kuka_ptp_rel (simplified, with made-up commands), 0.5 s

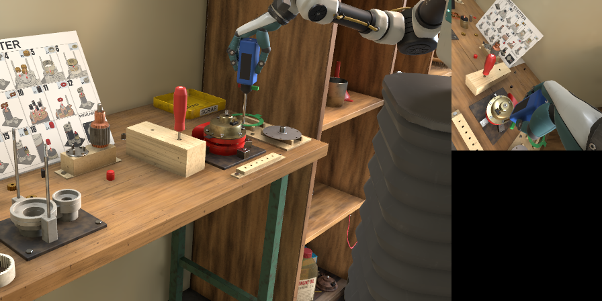R joints -7 56 128 33 -75 43, 418 -379 219, 2 2 -100, 98 -20 1, 36, tips 17 21 124, 22 72 125, 4 72 125, -13 69 121, -28 69 109. Torso joints 452. Base. Camera 351 975 557, 7 -92 -38, -99 -11 7

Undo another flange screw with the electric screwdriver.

PTP_REL {A1 0.89, A2 -5.74, A3 -1.99, A4 -3.09, A5 -0.89, A6 -4.29}
GRIP(20.9)
